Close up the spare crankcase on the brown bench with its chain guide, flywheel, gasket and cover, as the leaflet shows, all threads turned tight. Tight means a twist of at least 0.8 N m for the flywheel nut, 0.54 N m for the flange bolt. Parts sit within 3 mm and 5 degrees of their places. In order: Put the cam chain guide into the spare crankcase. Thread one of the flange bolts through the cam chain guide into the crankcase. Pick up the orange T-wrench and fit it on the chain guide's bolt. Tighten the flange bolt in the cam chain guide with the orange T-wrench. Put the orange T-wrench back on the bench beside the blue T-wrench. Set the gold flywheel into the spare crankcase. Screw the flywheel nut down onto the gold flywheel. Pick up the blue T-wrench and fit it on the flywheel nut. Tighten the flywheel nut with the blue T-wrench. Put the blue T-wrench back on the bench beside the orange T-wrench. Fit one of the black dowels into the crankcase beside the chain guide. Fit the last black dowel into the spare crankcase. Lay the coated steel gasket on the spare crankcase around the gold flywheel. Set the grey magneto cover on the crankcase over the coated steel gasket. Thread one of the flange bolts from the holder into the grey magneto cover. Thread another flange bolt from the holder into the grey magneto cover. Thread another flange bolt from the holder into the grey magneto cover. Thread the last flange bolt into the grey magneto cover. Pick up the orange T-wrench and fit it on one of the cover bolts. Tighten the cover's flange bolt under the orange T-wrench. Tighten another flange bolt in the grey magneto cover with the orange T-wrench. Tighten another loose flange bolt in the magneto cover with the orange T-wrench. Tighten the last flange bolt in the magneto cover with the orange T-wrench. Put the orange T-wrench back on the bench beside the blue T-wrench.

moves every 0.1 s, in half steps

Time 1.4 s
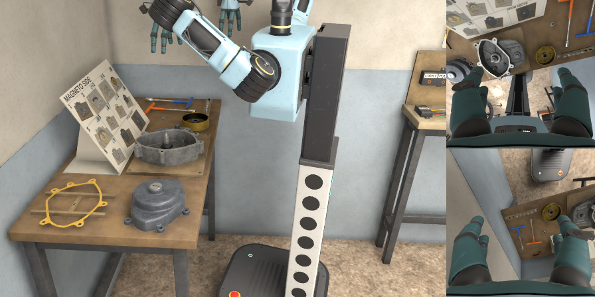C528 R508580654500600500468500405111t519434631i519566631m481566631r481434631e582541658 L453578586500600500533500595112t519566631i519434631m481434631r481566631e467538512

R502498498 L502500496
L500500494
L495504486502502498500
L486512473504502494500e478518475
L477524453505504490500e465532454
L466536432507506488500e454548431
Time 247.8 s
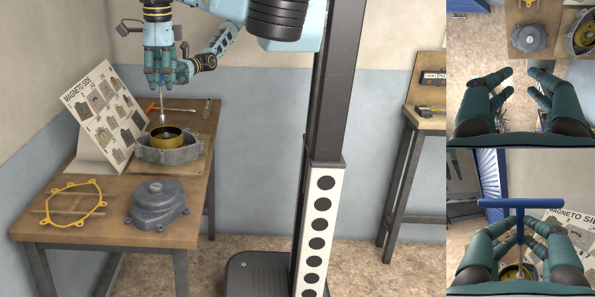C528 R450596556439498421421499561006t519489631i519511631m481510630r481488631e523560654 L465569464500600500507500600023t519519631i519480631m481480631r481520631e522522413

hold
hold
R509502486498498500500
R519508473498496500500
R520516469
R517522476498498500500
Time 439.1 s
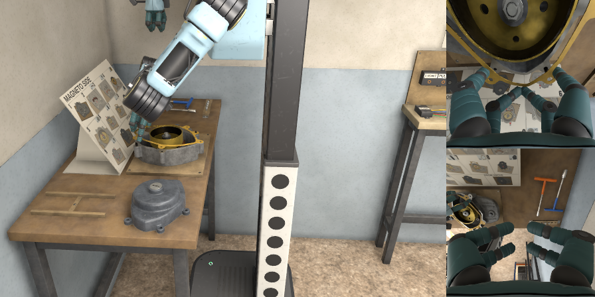C528 R439577624500600500506500600016t519484609i519516609m481516609r481484609e501532668 L430640549472596503489500401096t519557632i519445632m481496629r481507630e455583471

L502504498
L502506500
L502506500
L502506498
L502508498
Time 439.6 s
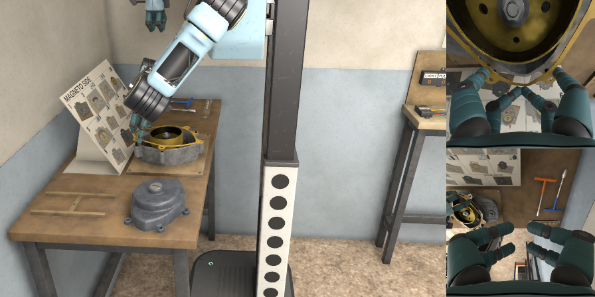C528 R439577624500600500506500600016t519484609i519516609m481516609r481484609e501532668 L430642549472596503489499401096t519557632i519445632m481496629r481507630e455583472

L502508498
L502508498i501527500
L502508498
L502506498
L502504498
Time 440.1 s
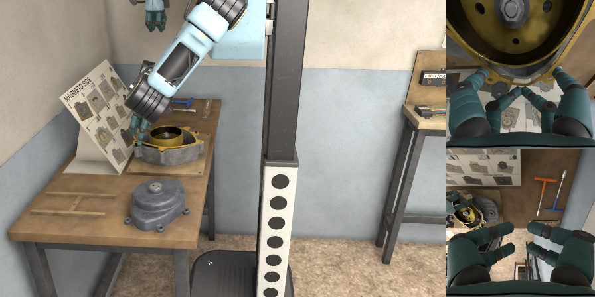C528 R439577624500600500506500600016t519484609i519516609m481516609r481484609e501532668 L429644549472596503489500401096t519556632i519444631m481496629r481507630e455584472

Li501528501
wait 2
L502500498
L501502496
hold
L501504496
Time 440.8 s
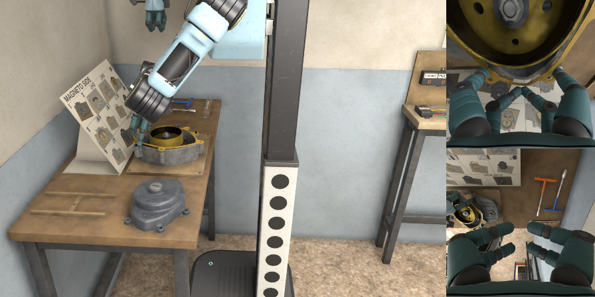C528 R439577624500600500506500600016t519484609i519516609m481516609r481484609e501532668 L429644549472596503489500401096t519556632i519444631m481496629r481507630e456584472

L502504498
L502506498i501528501
Li501528501
L502506498i501528501
Li501528501
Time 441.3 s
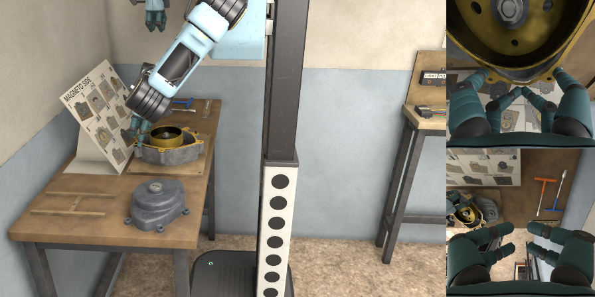C528 R439577624500600500506500600016t519484609i519516609m481516609r481484609e501532668 L429645549472596502489499401096t519556632i519444631m481496629r481507630e456584472

L502506500i501528501
Li501528501
L502504498t499482502i501528501
L502504498i502528501
Li502528501
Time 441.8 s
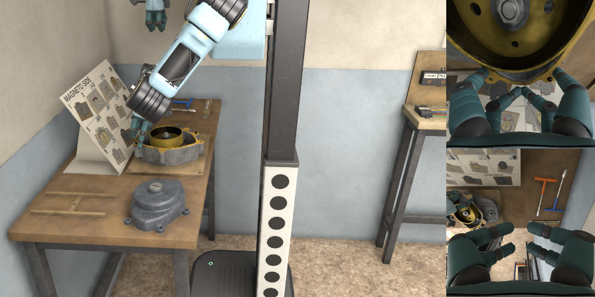C528 R439576624500600500506500600016t519484609i519516609m481516609r481484609e501532668 L429646549472596502489499401096t519556632i519444631m481496629r481507630e456584472

Li502528501
Li502528501
Li502528501
Li502528501
Li502528501
Li502528501
Li502528501
Li502528501
Lt500479502i502533501m500523485r500475485
Lt500471501i501545497m500531476r500467476
Lt500476502i501537500m500526482r500472482
Lt500491502i500514502m500511495r500489495
Lt500502500i500499500m500499500r500501500
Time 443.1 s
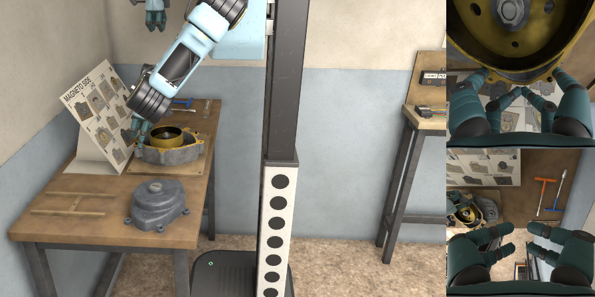C528 R439577624500600500506500600016t519484609i519516609m481516609r481484609e501532668 L429646549473596502489499401096t519556632i519444631m481496629r481507630e456584472

Lt500504500i500497500m500497500r500503500
Lt500505500i500496500m500495500r500505500
Lt499507500i500491500m500474501r500526501
Lt499507499i500491500m500454502r500546501
L502498498t499504499i500494499m500446501r500551500
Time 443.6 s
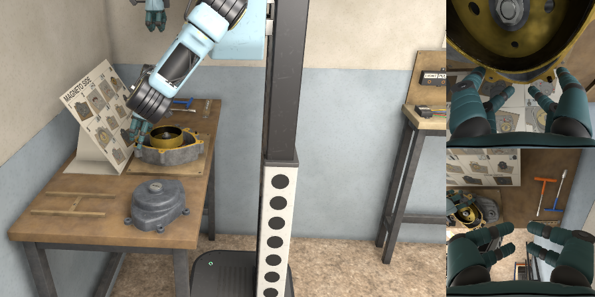C528 R439577624500600500506500600016t519484609i519516609m481516609r481484609e501532668 L429647549472596503489499401112t519564632i519436631m481482631r481521632e456584472

Lt500501500i500499500
Lt500499500i500501500
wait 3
Lr500501500
hold
hold
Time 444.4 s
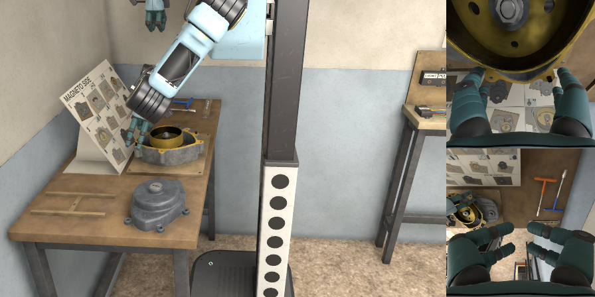C528 R439577624500600500506500600016t519484609i519516609m481516609r481484609e501532668 L429646549472596503489500401112t518566631i519434631m481435631r481566631e456584472

L502496498
L502492498
L502488498
L502484498
L502472500
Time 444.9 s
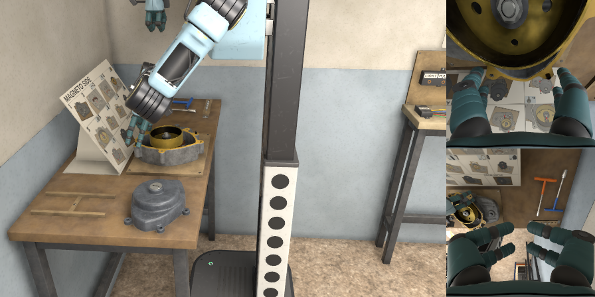C528 R439577624500600500506500600016t519484609i519516609m481516609r481484609e501532668 L429644549472596503489500401112t518566631i519434631m481435631r481566631e456584472

L502458500
L502448498
L502446498
L502458498
L502474498
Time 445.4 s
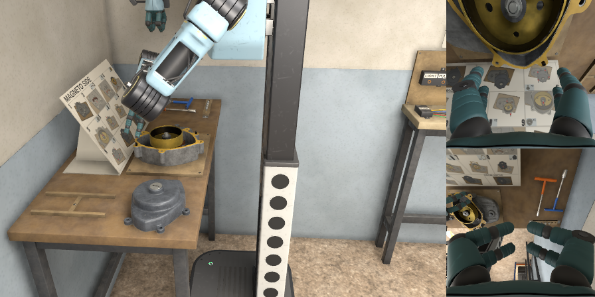C528 R439577624500600500506500600016t519484609i519516609m481516609r481484609e501532668 L429635549472596503489500401112t518566631i519434631m481435631r481566631e454582471

hold
hold
hold
hold
B496500500
B485500500
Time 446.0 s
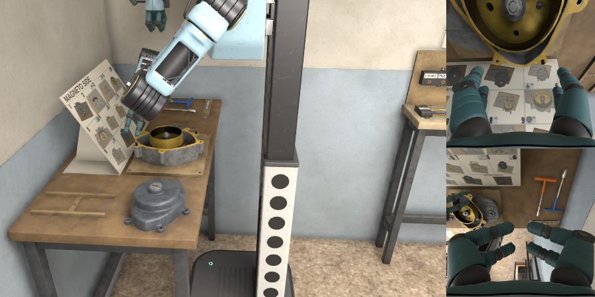C528 R439577624500600500506500600016t519484609i519516609m481516609r481484609e501532668 L429634549472596503489499401112t518566631i519434631m481435631r481566631e454582471

B469499499
B455499499
B447499499
B444500499
B448499499
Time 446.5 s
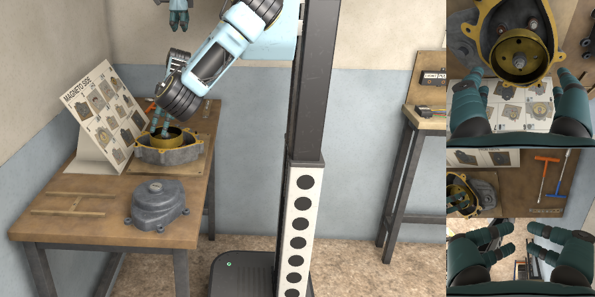C528 R460576624500600500506500600016t519484609i519516609m481516609r481484609e525531667 L450634548472596503489499401112t518566631i519434631m481435631r481566631e477582470

B458499499
B473500499
B488500499
hold
hold
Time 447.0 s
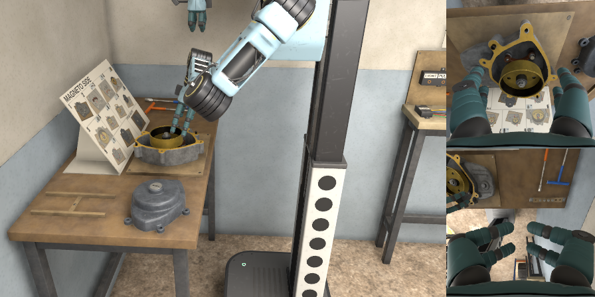C528 R476576623500600500506500600016t519484609i519516609m481516609r481484609e537532667 L466634548472596503488500401112t518566631i519434631m481435631r481566631e490582470

hold
hold
hold
hold
hold
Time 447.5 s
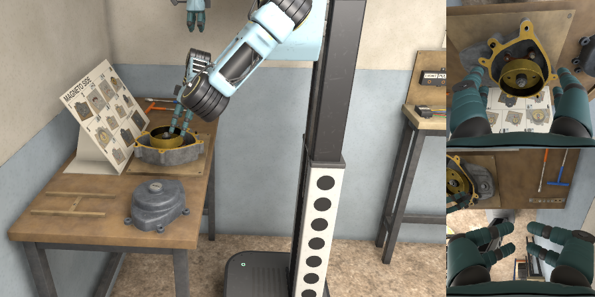C528 R476576623500600500506500600016t519484609i519516609m481516609r481484609e538532667 L466634548472596503488499401112t518566631i519434631m481435631r481566631e489582470

hold
L498488490t500494500i500506500m500505500r500494500
L500478480500502498500t500488500i500512500m500511500r500488500
L499472466499504496500t500489500i500512500m500511500r500488500
L496476452499504494500t500489500i500511500m500510500r500489500
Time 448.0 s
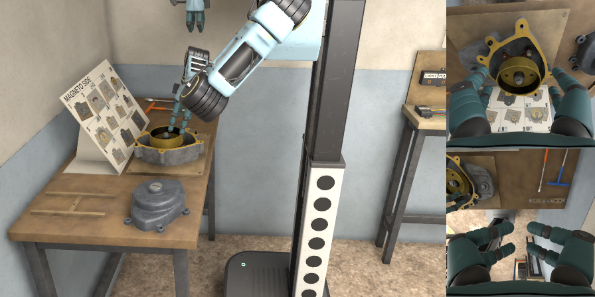C528 R475577623500600499506501600016t519484609i519516609m481516609r481484609e538532667 L465631545473596503487500401096t518555632i519443631m481443632r481556631e489581467

L491482439498504492500t500489500i500511500m500510500r500489500
L489486429498506492500t500489500i500511500m500510500r500489500
L486490419498506490500t500490500i500511500m500510500r500489500
L485494413498508490500t500489500i500511500m500510500r500489500
L486496409498508490500t500489500i500511500m500510500r500489500
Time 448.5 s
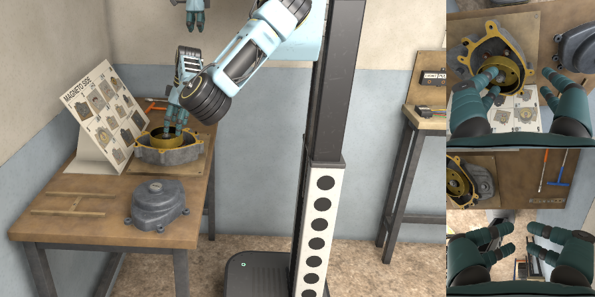C528 R475577623500600499506501600016t519484609i519516609m481516609r481484609e538532667 L462628530479598503483499401065t518539632i519459631m481457632r481541631e490577454

L486498407498508490500t500494500i500511500m500510500r500489500
L485500405497508488500t500495499i500505499m500510499r500495499
L485502405497506488500i500505499m500505499r500495499
L485504405497506488500i500502499m500501499r500498499
L486504407498508490500t500494499i500509499m500507499r500491499e524458442
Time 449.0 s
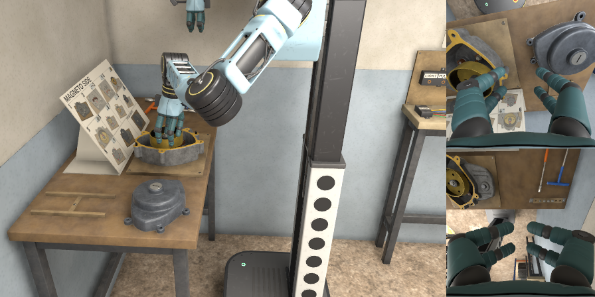C528 R475577623500600499506501600016t519484609i519516609m481516609r481484609e538532667 L460629513487599503478500402047t518531631i519468631m481468631r481532631e496570439

L486506409496508491500t500500501i500500501m500501500r500500501e522458448
L487506413496508491500t500495500i500508499m500509499r500492499
L488508419496506491500t500502501i500498501m500499501r500503501
L488510425498506492500i500498500m500499500r500502500
L489512431498504492500
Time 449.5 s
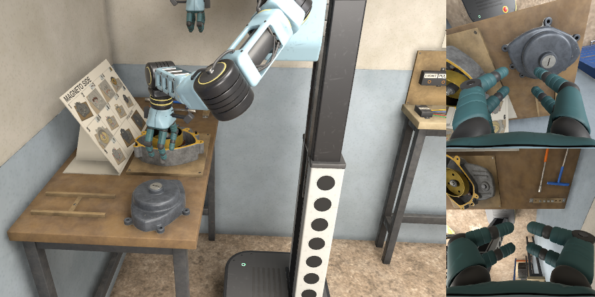C528 R475576623500600500506500600016t519484609i519516609m481516609r481484609e538532667 L456630493495600501472500404041t518529631i519472631m481472631r481528631e501562429

L490512437497504495500t500501500m500498500
L492514444497504495500
L494514452497504495500
L495516460
L497518468499502496500
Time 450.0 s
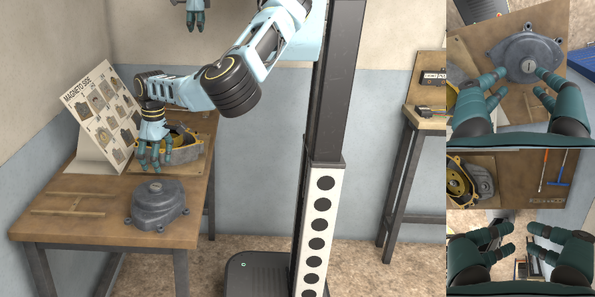C528 R475576623500600500506500600016t519484609i519516609m481516609r481484609e538532667 L454633481499600500469499405044t518530631i519470631m481470631r481530631e504559425

L499520478500502498500
L501518485
L500514492
hold
hold
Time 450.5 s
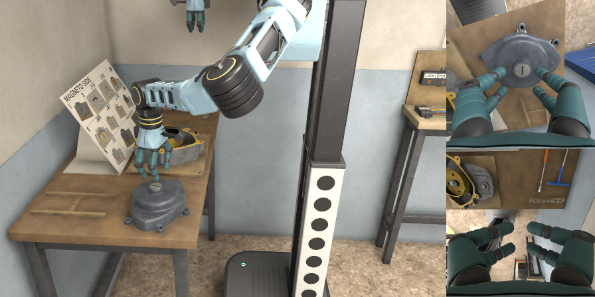C528 R475576623500600500506500600016t519484609i519516609m481516609r481484609e538532667 L454637478500600500468500405044t518530631i519470631m481470631r481530631e504559425

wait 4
L502500502
hold
hold
hold
L501522496
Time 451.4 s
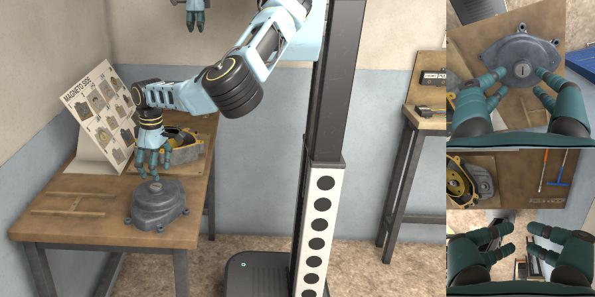C528 R475576623500600500506500600016t519484609i519516609m481516609r481484609e538532667 L454637478500600500468500405044t518530631i519470631m481470631r481530631e504559425

L500542492
L501542494
L501526496
hold
hold
